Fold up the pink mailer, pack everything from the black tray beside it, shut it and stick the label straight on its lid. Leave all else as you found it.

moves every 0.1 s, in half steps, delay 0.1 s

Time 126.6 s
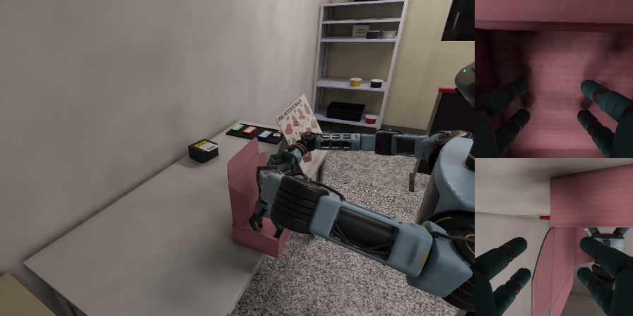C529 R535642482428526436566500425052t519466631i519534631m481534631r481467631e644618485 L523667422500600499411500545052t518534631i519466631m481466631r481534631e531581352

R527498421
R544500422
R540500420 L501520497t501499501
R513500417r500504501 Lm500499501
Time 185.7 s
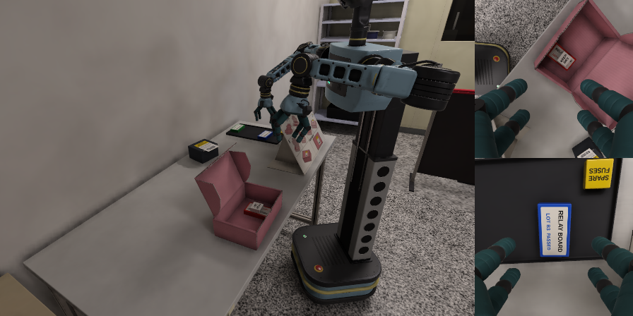C529 R540641629500600500584500446076t518454631i519546631m481546631r481454631e602554659 L542590451480598498404480480052t519534631i519466631m481466631r481534631e614543406

hold
hold
R500498498
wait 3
R502534498
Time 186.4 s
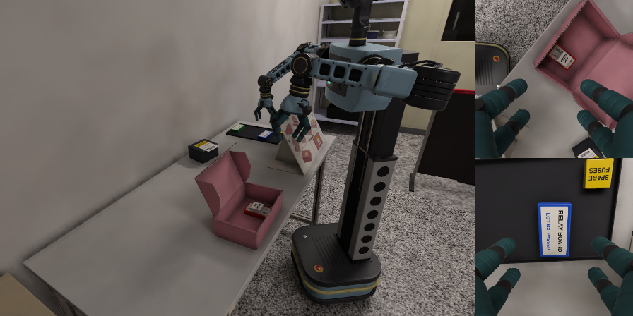C529 R540641628500600500584500446076t518454631i519546631m481546631r481454631e602554659 L542590451479598498404479480052t519534631i519466631m481466631r481534631e614543406

R502570498
R502600498
R500606498500502500500
R502598500
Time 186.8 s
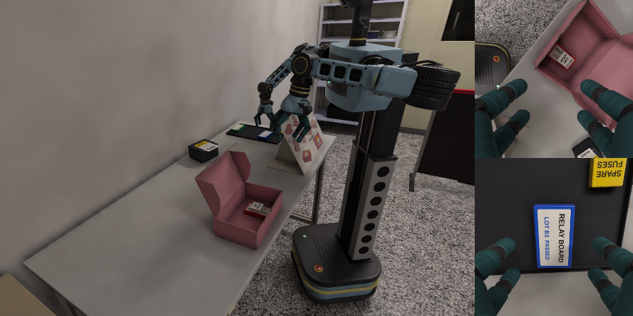C529 R539650628500600500584500446076t518454631i519546631m481546631r481454631e598555658 L542590451479598498404479480052t519534631i519466631m481466631r481534631e614543406

R502582498
R504554501
hold
hold
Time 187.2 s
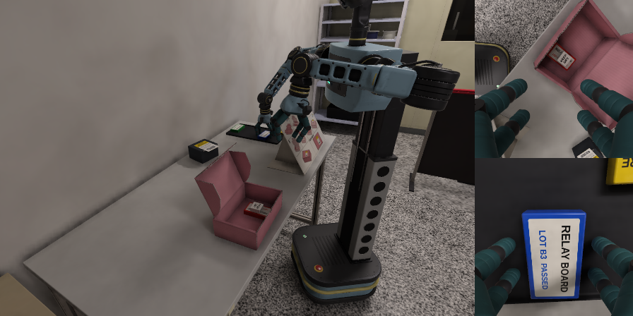C529 R539665628501600500584500445076t518454631i519546631m481546631r481454631e590559656 L542590451479598498404479480052t519534631i519466631m481466631r481534631e614543406

Rt500506500i500494500m500494500r500506500
Rt500512500i500488500m500488500r500512500
Rt500512500i500488500m500488500r500512500
Rt500512500i500488500m500488500r500512500
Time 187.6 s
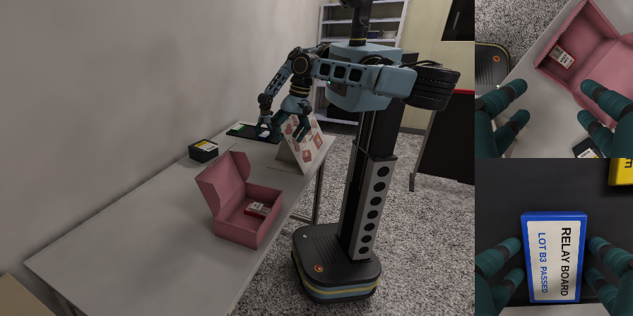C529 R540666628500600500583500445061t518462631i519539631m481539631r481461631e589560656 L542590451479598498404479480052t519534631i519466631m481466631r481534631e614543406

Rt500503500i500496500m500495500r500505500
Rt500505499i500491499m500491499r500508499
Rt500508499i500486498m500486498r500513498
hold
Rt500508499
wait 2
R502464498
R499426496500494500500
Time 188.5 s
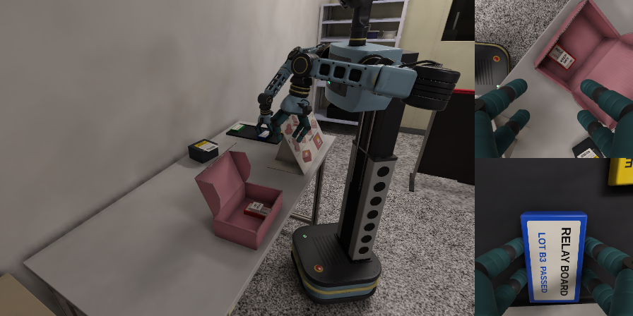C529 R539666628500600500583500445051t518467631i519534631m481534631r481466631e589560656 L542590451480598498404479480052t519534631i519466631m481466631r481534631e614543406

R490384483500472500500
R477362465500446500500
R466370441500432500500
R456390419500430500500
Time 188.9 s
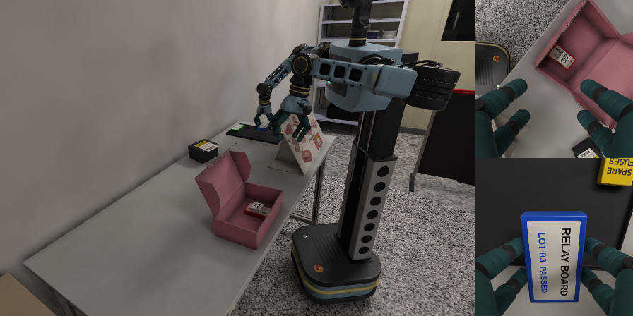C529 R537647625500600500592500461051t518467631i519534631m481534631r481466631e595556658 L542589451479598498404479480052t519534631i519466631m481466631r481534631e614543406

R448414394500436500500e424492480
R438430375500440500500e396488466
R429446351500444498500
R428462345500448500500
